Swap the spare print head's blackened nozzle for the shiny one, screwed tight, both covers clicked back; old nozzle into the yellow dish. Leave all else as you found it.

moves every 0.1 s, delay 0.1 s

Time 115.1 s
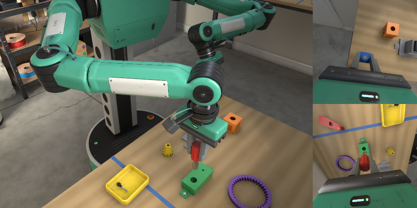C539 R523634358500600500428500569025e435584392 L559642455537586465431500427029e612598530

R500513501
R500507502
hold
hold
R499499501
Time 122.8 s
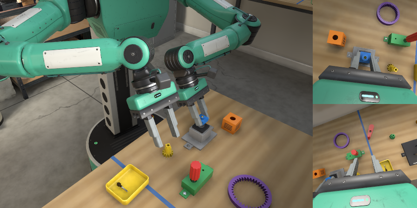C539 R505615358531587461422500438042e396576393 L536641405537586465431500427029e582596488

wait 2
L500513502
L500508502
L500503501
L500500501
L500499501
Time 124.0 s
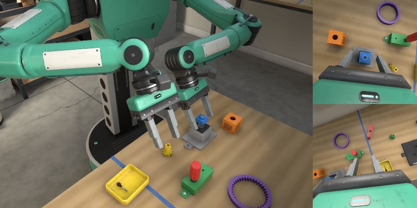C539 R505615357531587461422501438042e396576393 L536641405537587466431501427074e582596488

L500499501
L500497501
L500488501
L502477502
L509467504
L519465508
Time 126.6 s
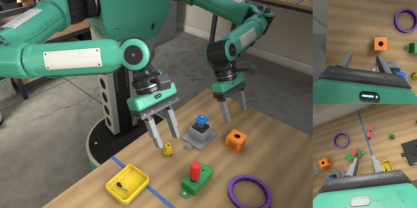C539 R505615357531587461422501438042e396576393 L565642412525590464415502447074e602595509

L496499484505540504500
L496499484502541504500
L496499484499542504500
L496499484497542504500
L496499484494541503500
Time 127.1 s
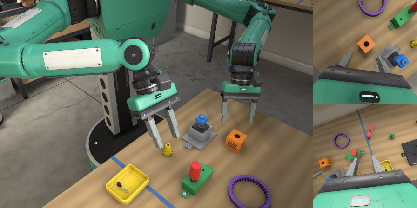C539 R505615357531587461422500438042e396576393 L563642403490592462402497518074e603594510

L496499485491539503500
L496498488491531503500
L497498491492523502500
L498498495494515501500
L500499498496509500500
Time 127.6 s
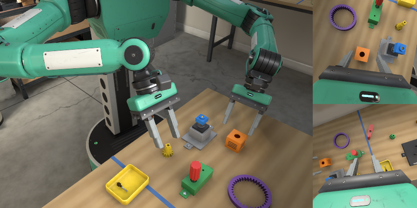C539 R505615357531587461422500438042e395576393 L561641397466586461423499564074e601598509

L500499500
hold
hold
hold
L499506497
L499513492500500501500
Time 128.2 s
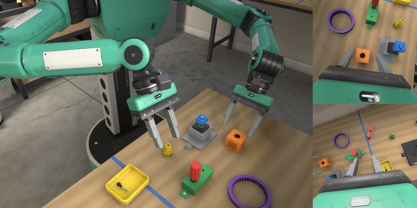C539 R505615357531587461422500438042e395576393 L561642396465585461425500566074e600599508

L499522494
L500526498
L500524502
L500516502
L500509501
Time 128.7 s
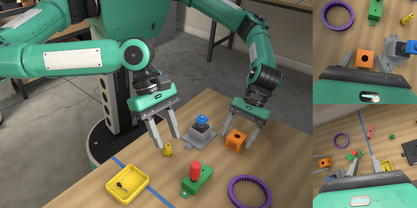C539 R505615357531587461422500438042e396576393 L561653394464585461425499566074e597605507

L500504501
L500501501
hold
hold
hold
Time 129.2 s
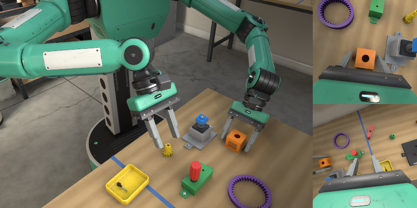C539 R505615357531587461422501438042e395576393 L561655394465585461425499566074e597605507

hold
L500499502499500500460
L500499502499500500460
L500499501500500500460
L500498501500500500460
L500499501500500500490
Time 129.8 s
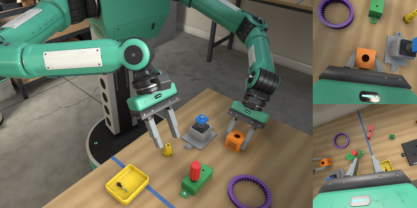C539 R505615357531587461422501438042e395576393 L561655394465585460425500566047e597605507

L500499502500500500490
L500492501500500500490
L500481501
L500466501
L500454501
L496447503
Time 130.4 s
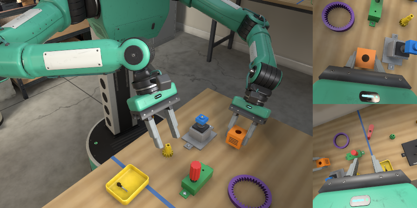C539 R505615357531587461422501438042e395576393 L561646394465585460425500566047e599600507

L487449507500501500500
L474459511
L462474516500502500500
L453487519
L449495521500502501500
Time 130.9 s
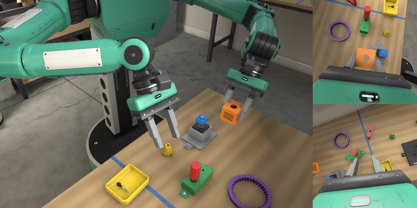C539 R505615357531587461422501438042e395576393 L548626398464585461426500568047e601592506

L458508518501502501500
L475526512
L489534506
L497530503e498513502
L499519501
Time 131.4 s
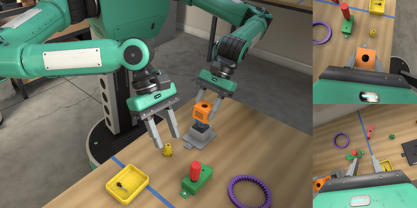C539 R505615357531587461422501438042e396577393 L533636404463585463428499569047e599598506

L500510501
L500504501
hold
hold
L500499502
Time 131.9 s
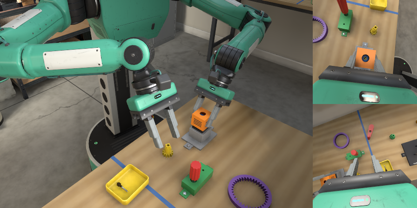C539 R505615357531587461422501438042e396577393 L533640404463585462428499569047e599599506

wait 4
L501501501499500500500
L501503501499500499500
L500505502499500499500
L499505502
L500506502
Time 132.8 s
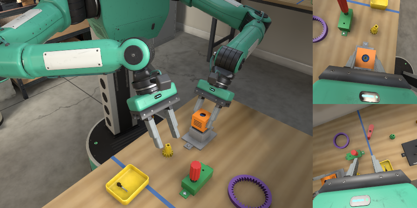C539 R505615357531587461422501438042e396577393 L533642404464585462428500569047e599600506

L501505501
L501503501
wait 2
L500503502
L500506502
L500509502
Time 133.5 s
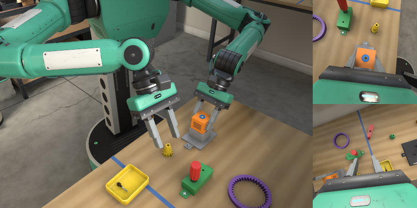C539 R505615357531587461422501438042e396577393 L533644404463585461428500569047e599601507

L500512501
L500515501
L500517501
L500518501
L501519502
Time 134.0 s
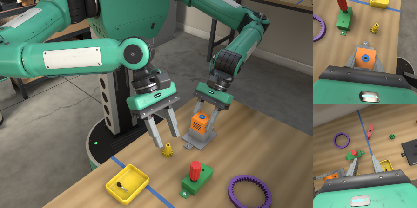C539 R505615358531587461422500438042e396577393 L533644404463584461428500569047e598601507

hold
hold
L500514502
L500509502
L500504502
L500501502
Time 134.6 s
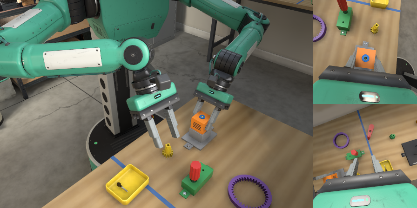C539 R505615357531587461422500438042e396577393 L533644404463584461428500569047e599601507

L500500502
L500500502501500499527
hold
hold
hold
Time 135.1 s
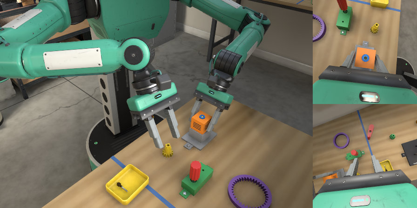C539 R505615357531587461422501438042e396577393 L533645404463585461428500569074e599601507

L501497501500500500500
L501488501
L501477501
L501463502
L504455505
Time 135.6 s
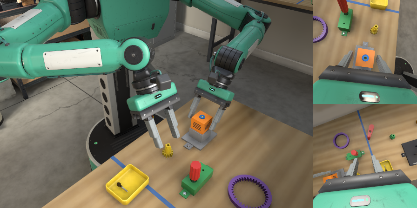C539 R505615357531587461422501438042e396577393 L533638404463585462428500569074e599597506

L514458513
L525467522
L533476528
L536481530
L535484530
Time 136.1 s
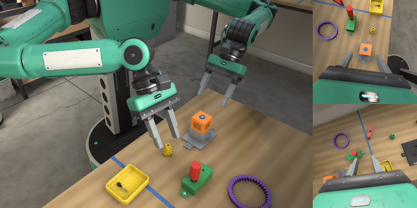C539 R505615357531587461422501438042e396577393 L544621413464585461427500569074e608589518

L530485527
L524489521
L517492515
L510495509
L505497506
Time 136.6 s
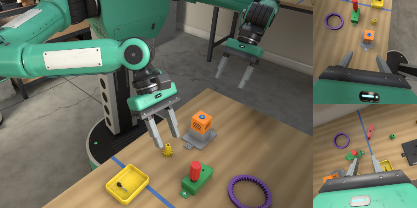C539 R505615358531587461422500438042e395577393 L557615424463585461428500569074e613588528

hold
hold
hold
hold
hold
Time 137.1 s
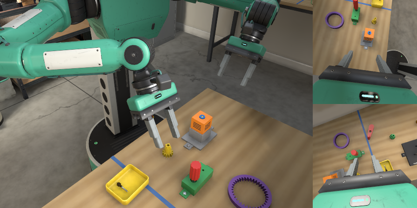C539 R505615357531587461422500438042e396577393 L558614425463585462428500569074e614587530

hold
hold
hold
hold
hold
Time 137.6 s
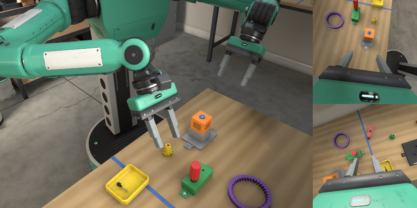C539 R505615358531587461422500438042e396577393 L558614425463585462428500569074e614587530

done
